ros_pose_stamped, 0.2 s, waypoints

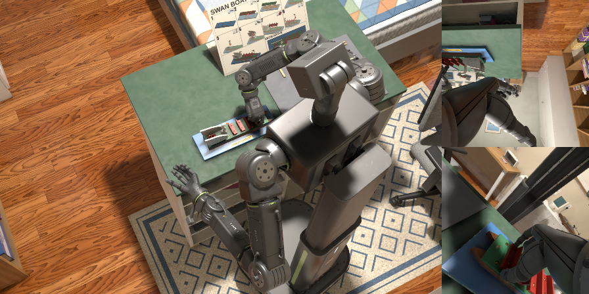R 398 -86 57, 1 7 -100, -97 24 1, 33, tips 12 7 105, 13 68 105, 6 38 53, -8 36 47, -18 35 43. L 339 348 234, 88 38 28, -45 52 72, 81, tips 13 10 103, 18 -89 104, 3 -90 105, -11 -90 102, -24 -88 86. Base. Camera -344 622 1866, 36 -26 -90, -63 -78 -3
right_pose: {position: {x: 0.3975, y: -0.0862, z: 0.0566}, orientation: {x: -0.616, y: 0.787, z: 0.027, w: 0.025}}
right_gripper: {position: 0.0330}
right_thumb: {thumb_x: 0.0120, thumb_y: 0.0070, thumb_z: 0.1046}
right_index: {index_x: 0.0125, index_y: 0.0675, index_z: 0.1052}
right_middle: {middle_x: 0.0056, middle_y: 0.0377, middle_z: 0.0530}
right_ring: {ring_x: -0.0081, ring_y: 0.0362, ring_z: 0.0469}
right_little: {little_x: -0.0183, little_y: 0.0349, little_z: 0.0425}
left_pose: {position: {x: 0.3393, y: 0.3477, z: 0.2344}, orientation: {x: 0.130, y: 0.587, z: 0.470, w: 0.646}}
left_gripper: {position: 0.0806}
left_thumb: {thumb_x: 0.0127, thumb_y: 0.0104, thumb_z: 0.1033}
left_index: {index_x: 0.0177, index_y: -0.0891, index_z: 0.1042}
left_middle: {middle_x: 0.0033, middle_y: -0.0896, middle_z: 0.1052}
left_ring: {ring_x: -0.0105, ring_y: -0.0901, ring_z: 0.1021}
left_little: {little_x: -0.0236, little_y: -0.0879, little_z: 0.0857}
base: {forward: 0.0000, left: 0.0000, turn_left: 0.000}

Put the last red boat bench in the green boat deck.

right_pose: {position: {x: 0.3977, y: -0.0877, z: 0.0750}, orientation: {x: -0.614, y: 0.788, z: 0.027, w: 0.025}}
right_gripper: {position: 0.0347}
right_thumb: {thumb_x: 0.0125, thumb_y: 0.0056, thumb_z: 0.1046}
right_index: {index_x: 0.0130, index_y: 0.0694, index_z: 0.1052}
right_middle: {middle_x: 0.0056, middle_y: 0.0377, middle_z: 0.0529}
right_ring: {ring_x: -0.0082, ring_y: 0.0363, ring_z: 0.0469}
right_little: {little_x: -0.0181, little_y: 0.0349, little_z: 0.0424}
left_pose: {position: {x: 0.3392, y: 0.3475, z: 0.2345}, orientation: {x: 0.131, y: 0.586, z: 0.470, w: 0.647}}
left_thumb: {thumb_x: 0.0126, thumb_y: 0.0103, thumb_z: 0.1033}
left_index: {index_x: 0.0178, index_y: -0.0890, index_z: 0.1043}
left_middle: {middle_x: 0.0033, middle_y: -0.0895, middle_z: 0.1053}
base: {forward: 0.0000, left: 0.0001, turn_left: 0.000}
